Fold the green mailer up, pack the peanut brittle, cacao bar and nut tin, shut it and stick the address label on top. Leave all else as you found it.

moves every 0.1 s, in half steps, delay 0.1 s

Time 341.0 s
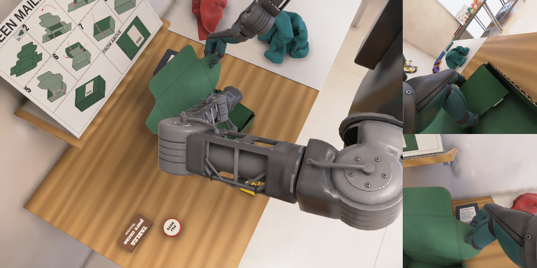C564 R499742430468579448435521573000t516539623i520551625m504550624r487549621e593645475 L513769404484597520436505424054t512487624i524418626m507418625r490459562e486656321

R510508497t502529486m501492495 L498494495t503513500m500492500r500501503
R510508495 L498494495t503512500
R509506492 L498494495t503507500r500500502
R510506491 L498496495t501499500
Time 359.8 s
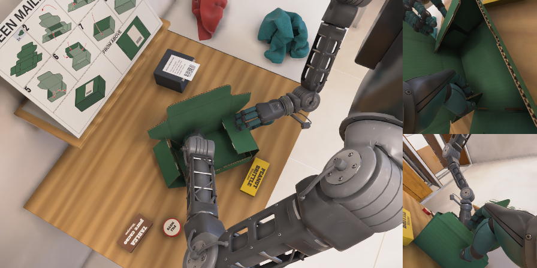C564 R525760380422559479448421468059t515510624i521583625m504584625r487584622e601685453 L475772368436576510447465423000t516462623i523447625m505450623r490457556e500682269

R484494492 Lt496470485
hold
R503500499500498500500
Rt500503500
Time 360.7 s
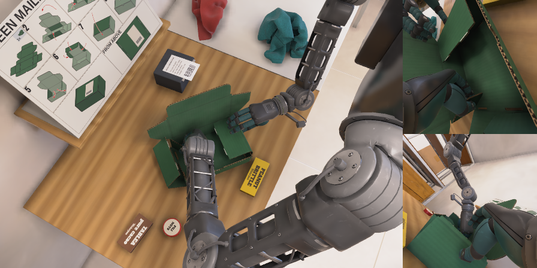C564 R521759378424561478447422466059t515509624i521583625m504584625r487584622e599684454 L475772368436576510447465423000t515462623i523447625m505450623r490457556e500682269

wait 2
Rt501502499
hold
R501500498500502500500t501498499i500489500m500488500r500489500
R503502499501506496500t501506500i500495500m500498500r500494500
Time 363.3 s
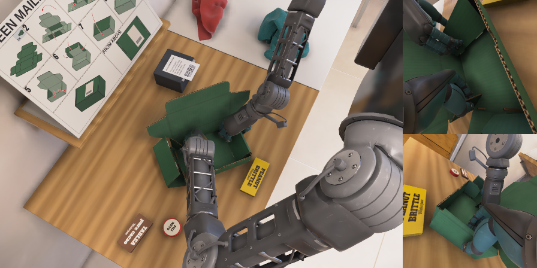C564 R519770378496600508407500464030t515523625i521568625m504568625r487565622e577674453 L475772368436577509447465423000t511462623i521447625m505449624r490457556e500682269

R505508504t500502500i500499500
Li495511495
Li494509496
Rt500502499
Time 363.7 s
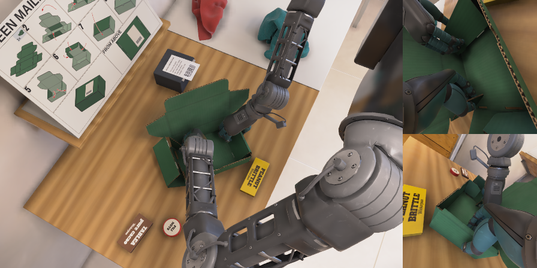C564 R519771378497600508407500464032t515523625i521569625m504569625r487565622e577674453 L474772368436576510447465423000t514463624i527449624m505450624r490457556e500682269

Lt501468484i495513494
Lt502469484i496516493
hold
R505508504501502498500t500509499i500496499m500498500
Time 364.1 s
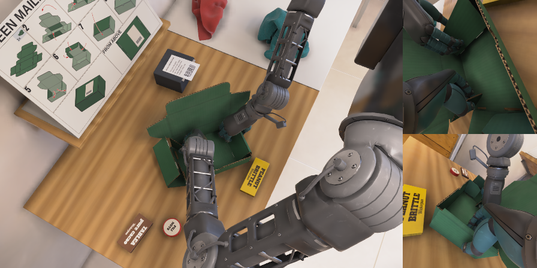C564 R519771378497600508407500464032t515522624i521569625m504569625r487565622e577674453 L475772368436576509447465423000t513462623i525447625m505449624r490457556e500682269

R509512505500502494500t501520495i499490497m500495498r500499500 Li493510496m500501500
R510514508499502491500t502522494i499489497m500494498r500498499
R510516508501502492500t502521494i499489497e489494496 Li493511495
R510518508503502492500t502520494i500488497m500495499r500497499 Lt502468484i494515492
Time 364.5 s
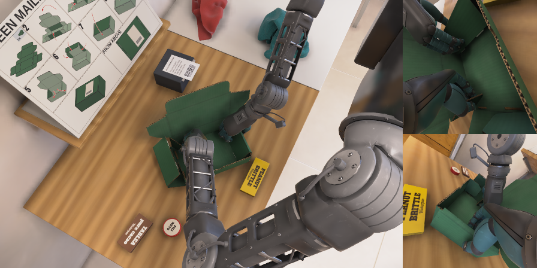C564 R520771378500600508407503464027t515526624i521567625m504568624r487565622e576673453 L475772368436576510447465423000t514463623i526447625m505450624r490457556e500682269

R512522508t502521494m501494499r500498500
R514524509502502494500t502522493i500487497 Li496518491m500503498
R516528510504502493500t503522493r501497500 Lt505470486i500521490
R518530510505502491500t503523493i499486497
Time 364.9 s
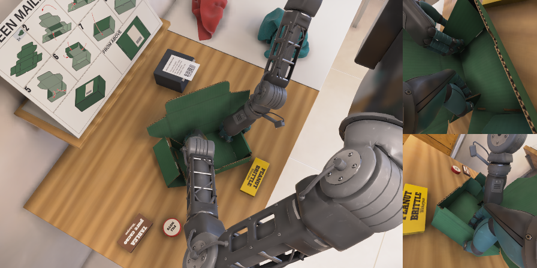C564 R520772378502600508407505464025t515527623i521567625m504568624r487564621e574672453 L475772368436577509447465423000t511461623i518446625m505448625r490457556e500682269

R520532511503502491500t503524492i499486496m500493498 Lt504470485i496517492
Rt503525491r500496499
R521534512503502492500t503526491i500485496
Rt503528490m500493498 Lt502468484i493511495m500501500
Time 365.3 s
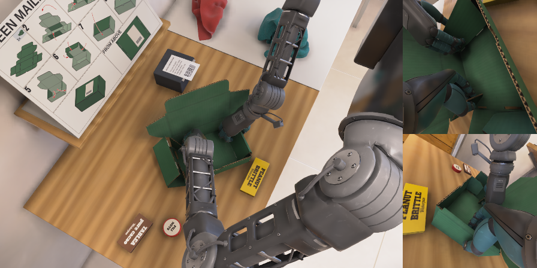C564 R520772378504599509407507464025t515527623i520566624m504567624r488564621e573672452 L474772368436576510447465423000t514463623i526448625m505449624r490457556e500681269

Rt503529490i500484496
hold
Rt504530489i499483495m500492498 Li494515493m500502499
hold
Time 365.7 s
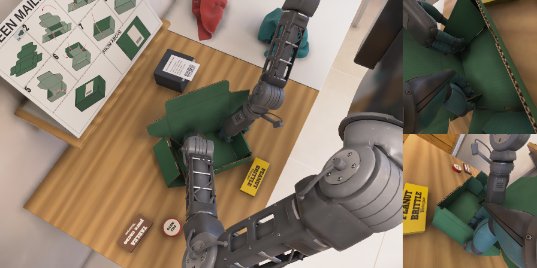C564 R520772378505599509407508464024t515527623i521566625m504567624r487564621e573672452 L474772368436576510447465423000t514462623i525447625m505449624r490457556e500682269

Lt504469485i495517492
Li497519491m500504498
hold
Li493514493m500502499
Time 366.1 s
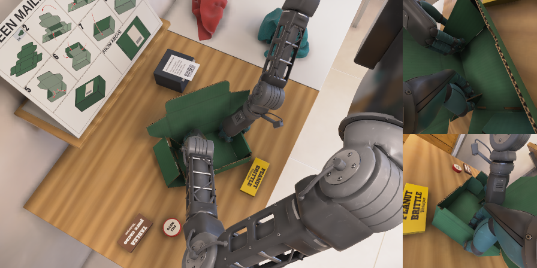C564 R520772378505599509407508464024t515527623i520566624m504567624r487564621e573672452 L474772368436576510447465423000t515463623i527448625m506449624r490457556e500682269

hold
Li494516492
Li496519491m500504498
hold
